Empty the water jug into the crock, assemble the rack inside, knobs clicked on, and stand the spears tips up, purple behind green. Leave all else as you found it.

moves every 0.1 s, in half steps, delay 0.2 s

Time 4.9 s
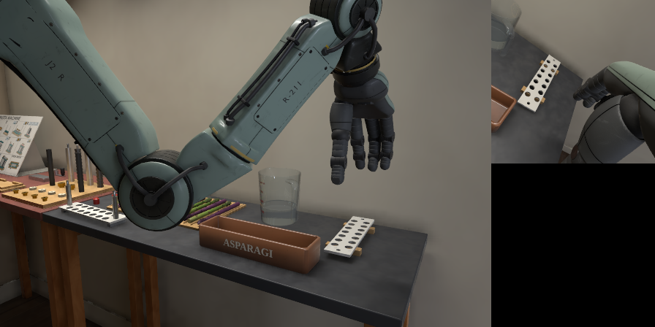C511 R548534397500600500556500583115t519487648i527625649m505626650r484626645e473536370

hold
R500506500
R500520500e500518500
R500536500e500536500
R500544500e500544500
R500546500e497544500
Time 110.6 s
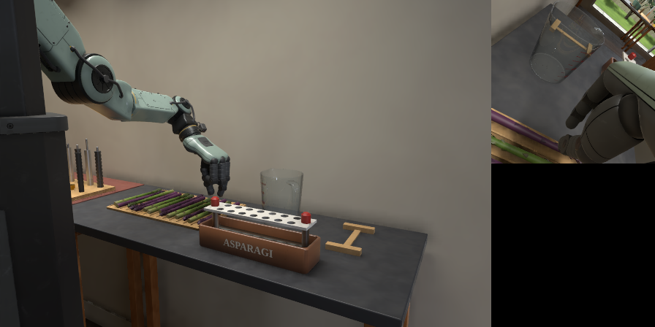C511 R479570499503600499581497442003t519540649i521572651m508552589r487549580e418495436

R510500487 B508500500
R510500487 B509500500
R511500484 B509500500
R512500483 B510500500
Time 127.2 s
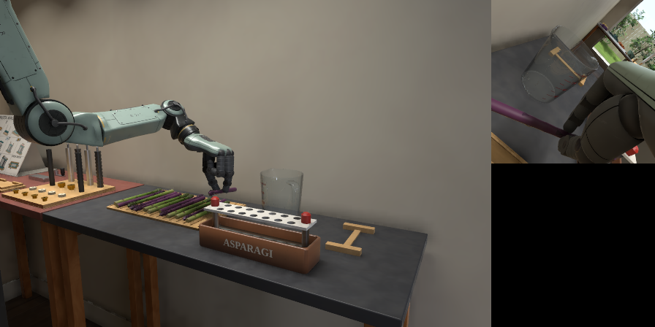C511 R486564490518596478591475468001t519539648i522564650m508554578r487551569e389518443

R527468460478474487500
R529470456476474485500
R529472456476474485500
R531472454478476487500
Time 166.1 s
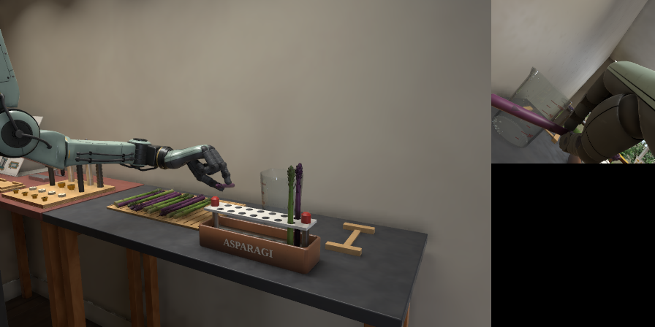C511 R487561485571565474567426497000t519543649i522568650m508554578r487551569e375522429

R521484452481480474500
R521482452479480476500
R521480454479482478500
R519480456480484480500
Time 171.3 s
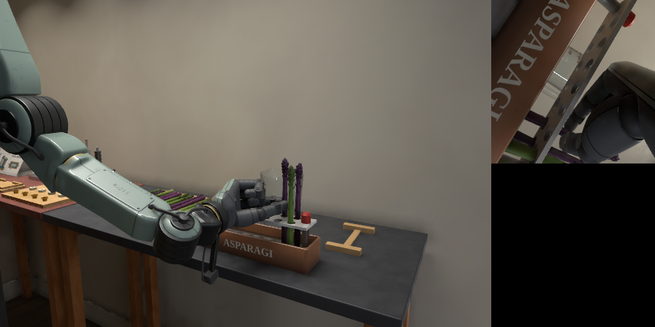C511 R521562434596498528472486595000t519543649i522568650m508554578r487551569e406515409

hold
hold
Rt502505499i501495498
Rt500502500i500498500
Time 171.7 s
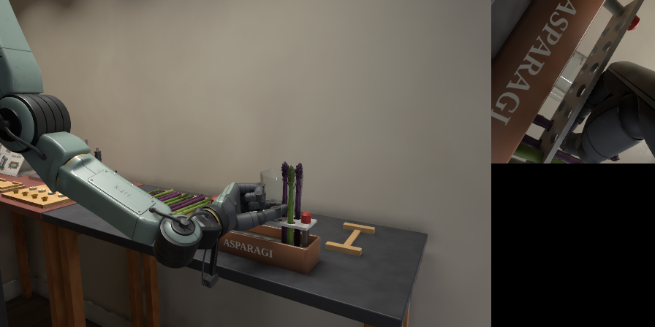C511 R521563434596498528472486595000t519543649i522568650m508554578r487551569e406515408

Rt499500500i500501500
Rt500499500
Ri500501500
Rt500499500i500501500
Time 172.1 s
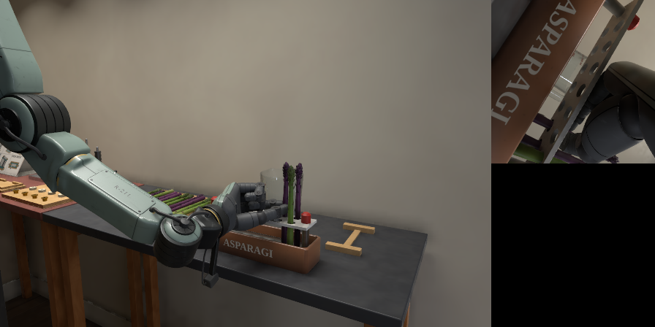C511 R521563434596498528472486595000t519542649i522569651m508554578r487551569e406515408

Rt500497500i499503500
Rt500494500i499507500m500500502r500499503
Rt500496500i499506500r500499506
Rm500497506r500499507
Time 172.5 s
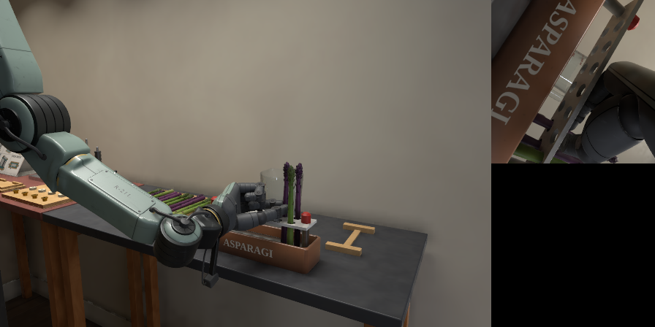C511 R521563434596498528472486595004t519540649i521571651m508554578r487551569e406515408

Rm500499504r500499506
Rr500499504
R497500500m500500503r500499503
R482500496m500500503
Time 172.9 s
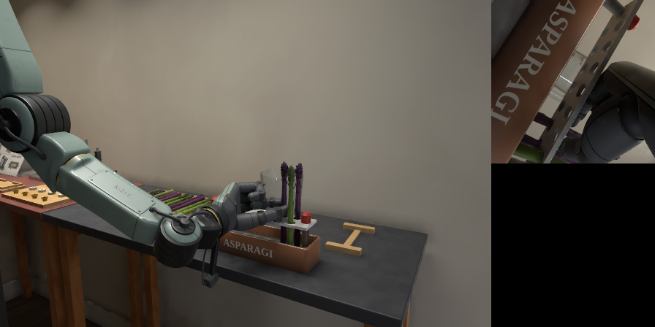C511 R521563434596498528472486595008t519536649i521576651m508552583r487549577e406515408

R466500491t500503500i500496500m499500506
R453498490500500503500t501504499i501495499
R450492497499498506500t501508498i501492498m500500499r500500497
R455484516497492512500t500501500i500498500m500500501r500500501
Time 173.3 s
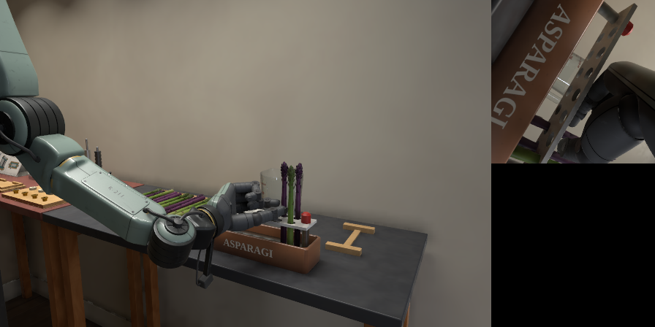C511 R516563433596499528472486595006t519538649i521574651m508552588r487549579e398518410

R462478536494490519500i500502501r500500501
R463476558492488523500
R460478580492486526500
R461482594492486526500
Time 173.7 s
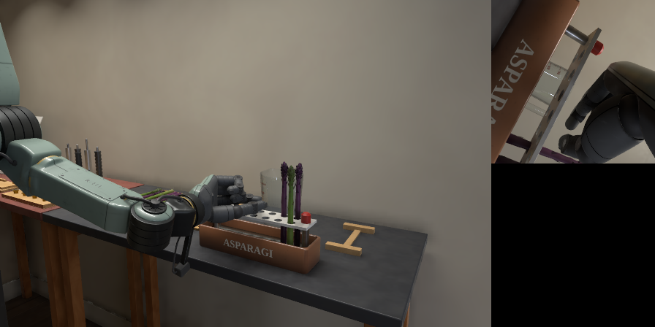C511 R506560438594511533469486594002t519540649i521572650m508552589r487549580e385522415

R461488599492488526500
R460494597492486526500
R457500597491486524500
R453506595490486523500
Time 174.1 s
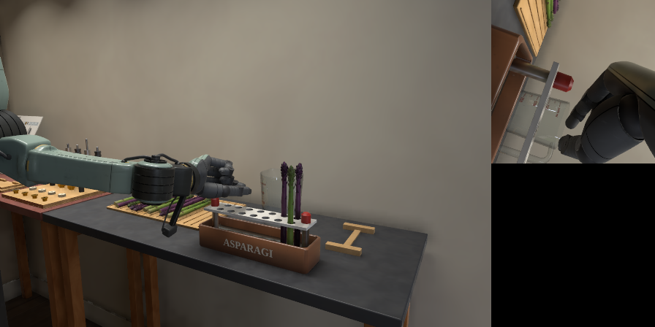C511 R497557459586532540463486592003t519540649i522572651m508552590r487549580e377523419

R449508593490486523500
R443510590490484523500
R439512588490484523500
R438512584488484524500
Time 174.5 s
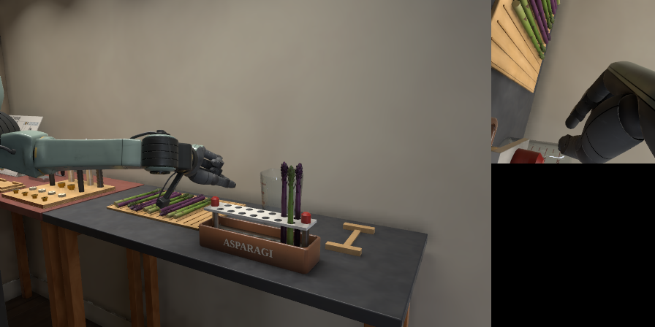C511 R486559480574551544457486589003t519540649i522572651m508552590r487549580e374523420

R434510582487482522500
R430510580485482524500
R427510577484484522500
R423508575484482522500
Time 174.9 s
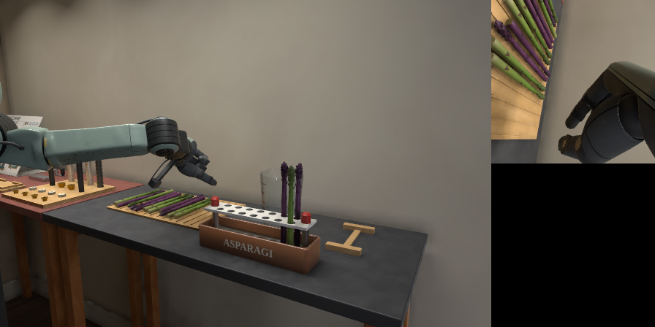C511 R471562499559567545449487585003t519540649i522572651m508552590r487549580e374523422

R419508573482482523500
R420508570481482522500
R420508570481482522500
R419510568480482523500
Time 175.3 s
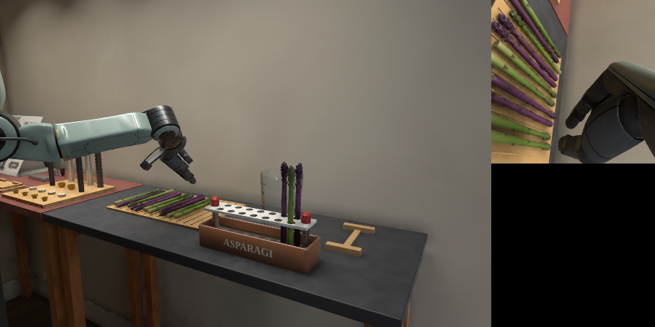C511 R453565515542581541441490580003t519540649i522572651m508552590r487549580e378523425

R416510568478480521500
R415510566477480522500
R415512563477482522500
R418518561476482521500
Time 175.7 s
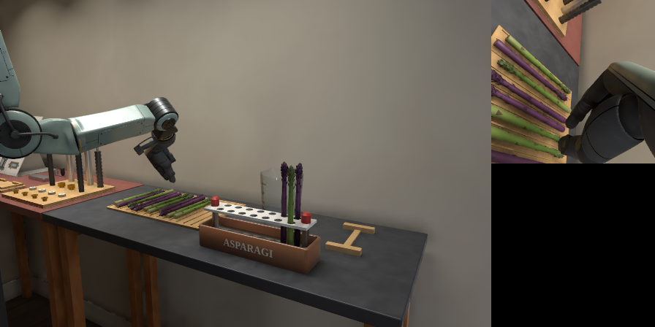C511 R434567529525592531432494573003t519540649i522572651m508552590r487549580e383521434

R422524559474480522500
R433528550476482521500
R449530538479484518500
R464528525482488513500
